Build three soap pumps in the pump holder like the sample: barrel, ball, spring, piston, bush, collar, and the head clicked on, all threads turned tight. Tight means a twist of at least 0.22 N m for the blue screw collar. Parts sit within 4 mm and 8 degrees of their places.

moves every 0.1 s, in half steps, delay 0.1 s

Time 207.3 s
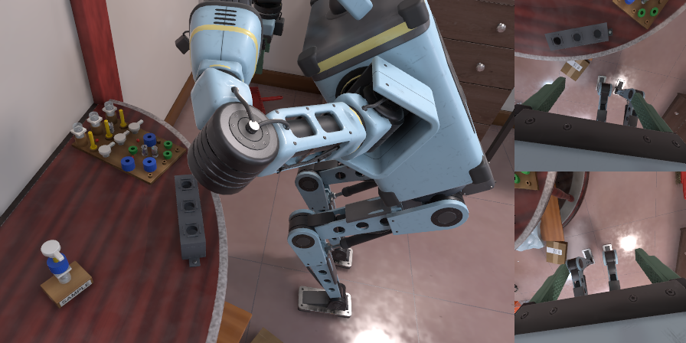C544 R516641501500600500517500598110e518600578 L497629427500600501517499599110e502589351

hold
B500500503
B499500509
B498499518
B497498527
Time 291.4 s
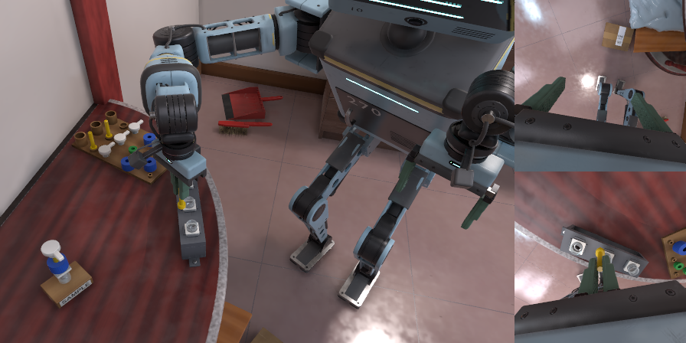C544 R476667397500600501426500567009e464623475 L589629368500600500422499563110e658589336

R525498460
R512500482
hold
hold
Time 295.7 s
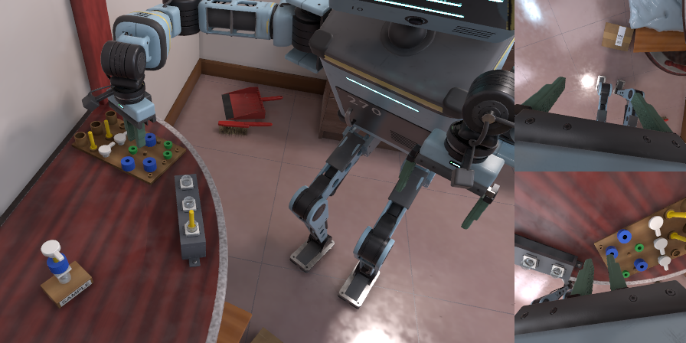C544 R443664436500600500426500567023e463616512 L589629368499600501422499563110e658589336

R429528586
R429530586
R430530585
R433526582
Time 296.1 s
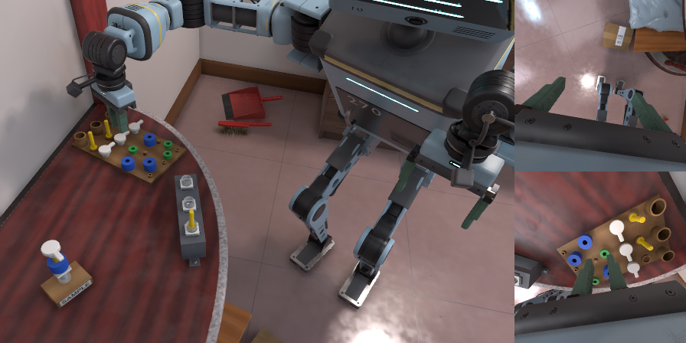C544 R425672458500600500426500567023e466617523 L589629368499600501422499563110e658589336

R439522574
R455518554
R472512533
R489504515
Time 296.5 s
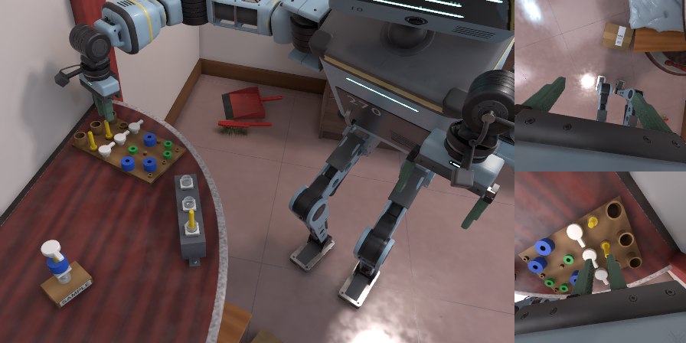C544 R412677474500600500426500567023e468617528 L589629368499600500422499563110e658589336

R497500503
hold
hold
R502510499
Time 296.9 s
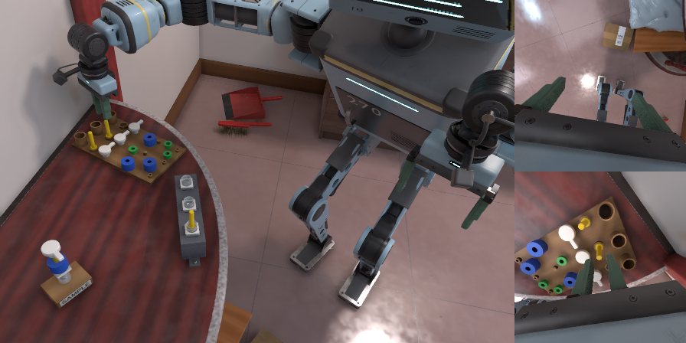C544 R411677476500600500426500567023e468617528 L589629368499600500422499563110e658589336

R502522499
R502534499
R502540499
R502532499
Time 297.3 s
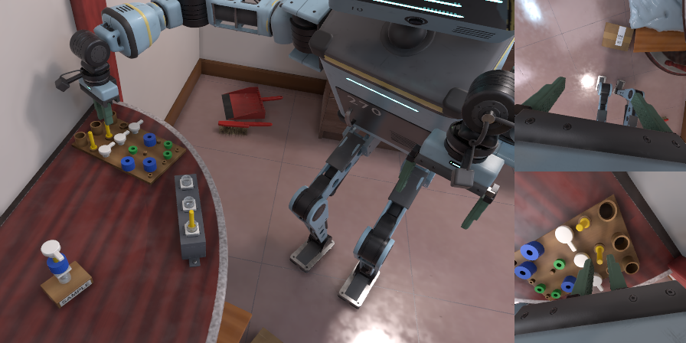C544 R411682476500600500426500567023e468618527 L589629368499600500422499563110e658589336

R502522499
hold
hold
R500500500500500500484
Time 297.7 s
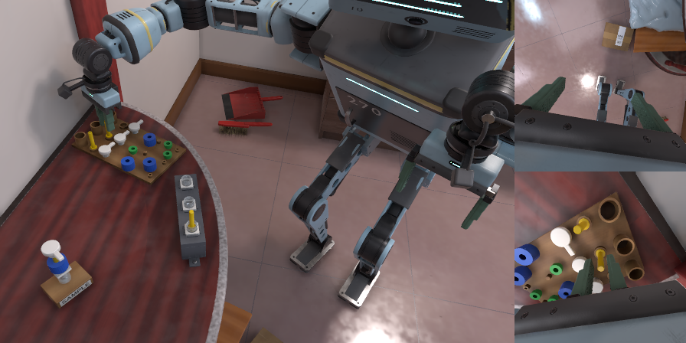C544 R411687475500600500426500567023e468619527 L589629368499600500422499563110e658589336

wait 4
R500500500500500500497
hold
hold
R500486500
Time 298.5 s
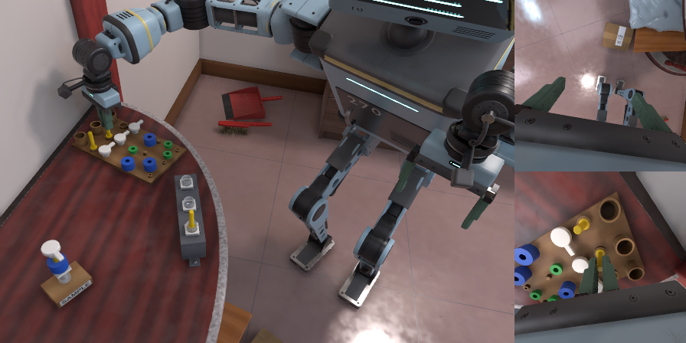C544 R411687475500600500426500567009e468619527 L589629368499600500422499563110e658589336

R500466500500500500504
R507438491
R521422477
R546440454
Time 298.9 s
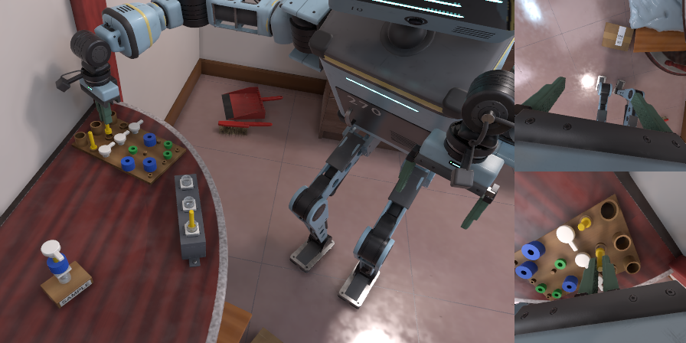C544 R412679474499600500426500567009e468617528 L589629368500600500422499563110e658589336

R567468431e493492488
R577486416e489494477
R580492415e488504470
R582496414e487512462
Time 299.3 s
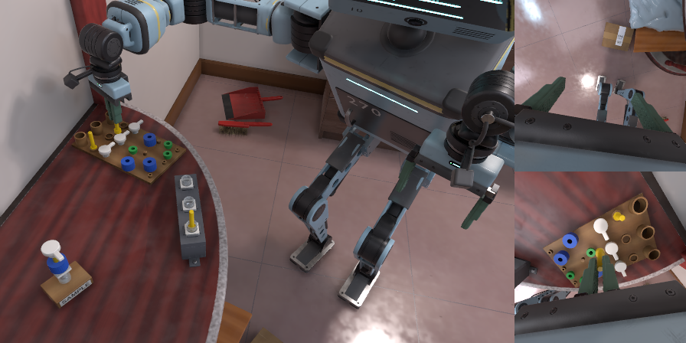C544 R425670461499600500426499567009e467615526 L589629368500600501422499563110e658590336

R583496416e486508458
R581496416
R580494415
R580494415
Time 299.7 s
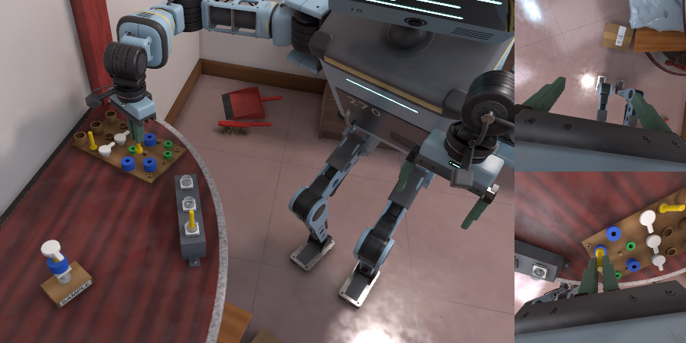C544 R443669442499600500426499567009e464618516 L589629368500600501422499563110e658590336

R581496416
R581496416
R578494415e497506415
R574494421498500501500e501502416
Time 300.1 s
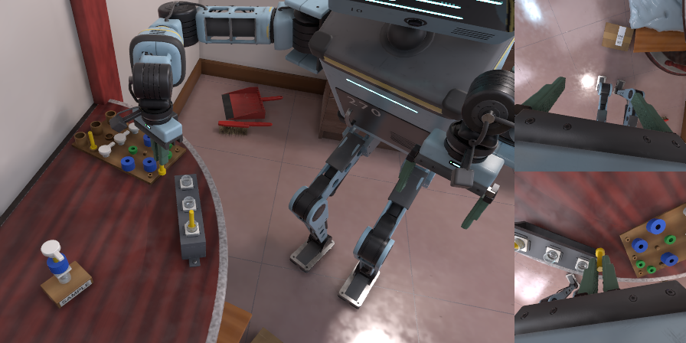C544 R459668425500600501426499567009e461621499 L589629368500600500422499563110e658590336

R566496429e504504423
R550498448e505504442
R531496469
R514498486
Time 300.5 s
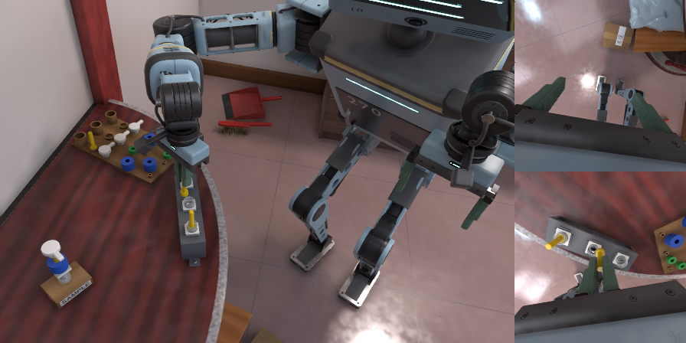C544 R476667407499600500426499567009e462621483 L589629368500600501422499563110e658589336

hold
hold
R500506500501500497500
R500510500
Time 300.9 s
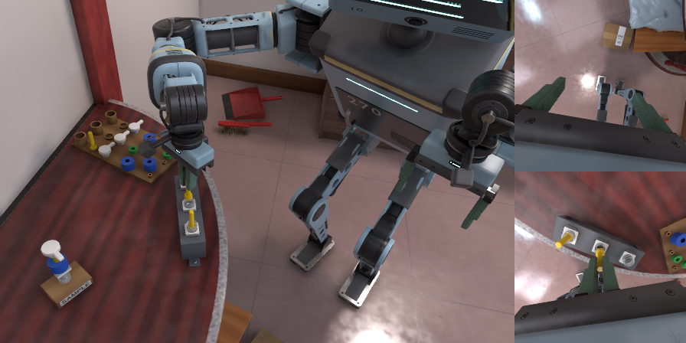C544 R477667406499600500426500567009e462622481 L589629368499600500422499563110e658589336

R500512500
R500514500
R500518500
R500520500
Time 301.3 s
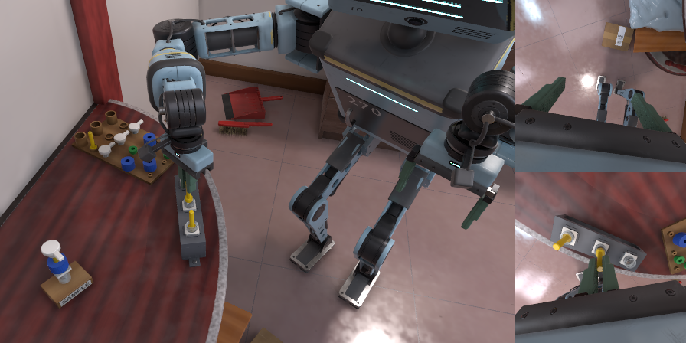C544 R477669406500600500426500567009e462623481 L589629368499600500422499563110e658589336

R500520500
R500522500
R500522500
R500520500
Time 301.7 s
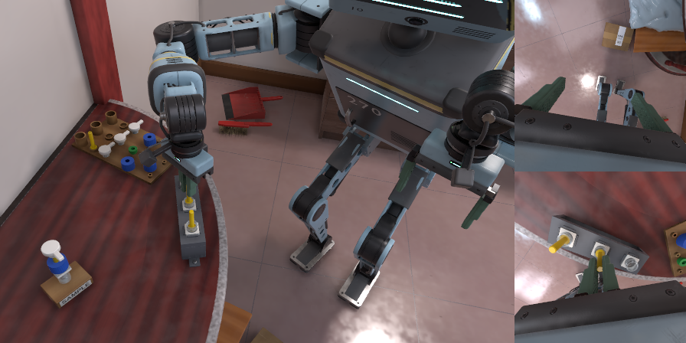C544 R477672406500600500426500567009e463624481 L589629368499600500422499563110e658589336

R500518500
R500522500
R500524500
hold
hold
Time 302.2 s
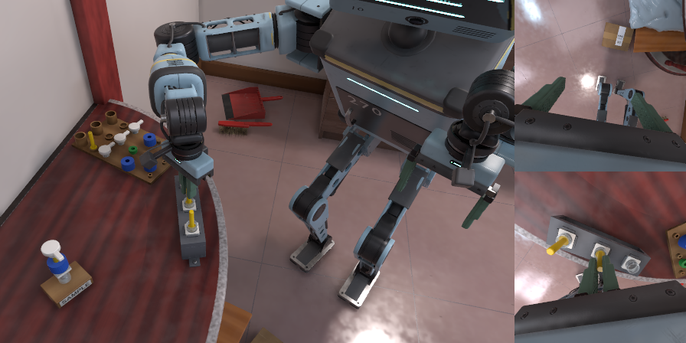C544 R477674405500600500426500567009e463625481 L589629368499600500422499563110e658589336

R500512500
R500504500
R500502500
R500502500502500499511
hold
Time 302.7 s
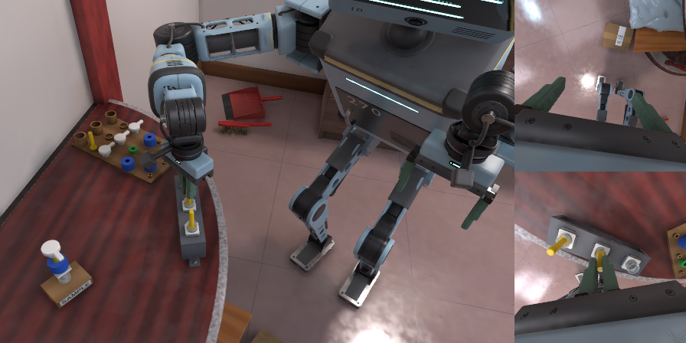C544 R477673405500600500426500567009e463625481 L589629368499600501422499563110e658589336

R500500500
hold
R500496500
R500482500
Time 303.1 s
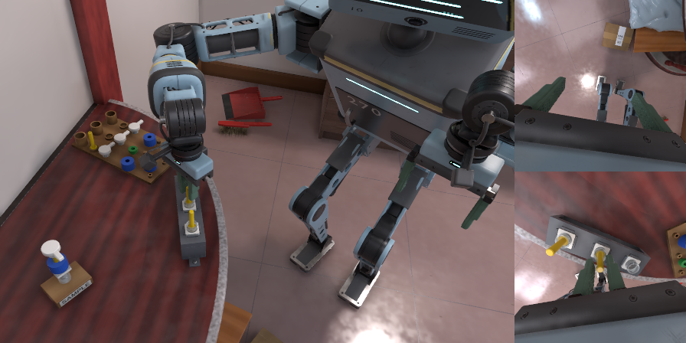C544 R477674406501600501426500567020e463625481 L589629368499600500422499563110e658589336

R500462500
R498432501
R491410506500500500503e494456502
R465418525
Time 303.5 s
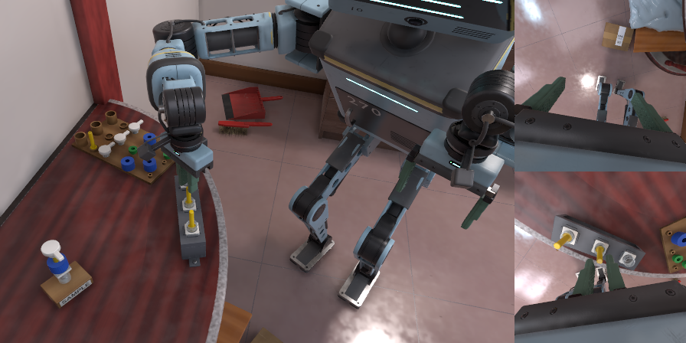C544 R477665406501600501426500567020e462622480 L589629368499600500422499563110e658589336

R435450549
R416492565
R409522570
R408536571
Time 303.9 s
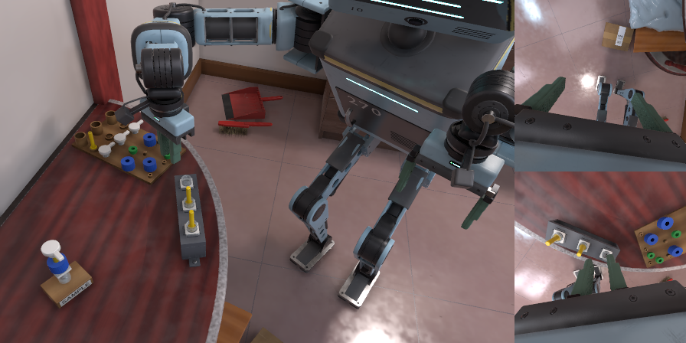C544 R465654415501600501426500567023e461616490 L589629368499600501422499563110e658589336

R406538572e504502569
R408538571e506500560
R408536571e508500553
R406536572
